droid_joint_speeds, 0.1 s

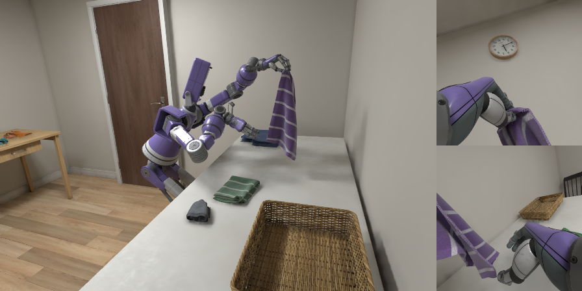R joints 100 40 -48 133 22 -110 133, 569 -139 1024, 73 42 -55, 50 -87 0, 52, tips 15 13 125, 21 80 125, 4 81 125, -13 81 122. L joints 153 6 -71 52 50 -44 41, 724 -73 1340, 76 -29 -59, -55 21 -81, 1, tips 16 -38 124, 21 -53 126, 6 -54 127, -13 -47 122. Torso joints 290. Base. Camera 878 -1534 1393, -34 89 -30, 94 34 -5

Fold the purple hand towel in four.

[0.06, 0.04, -0.20, -0.13, -0.03, 0.18, 0.11, 0.45, 0.000, 0.000, 0.000, 0.000, 0.000, 0.000, 0.000, 0.000, 0.000, 0.000, 0.000, 0.000, 0.00, 0.00, 0.00, -0.01, 0.00, 0.00, 0.00, 1.00, 0.000, 0.000, 0.000, 0.000, 0.000, 0.000, 0.000, 0.000, 0.000, 0.000, 0.000, 0.000, 0.000, 0.000, 0.000, 0.00]
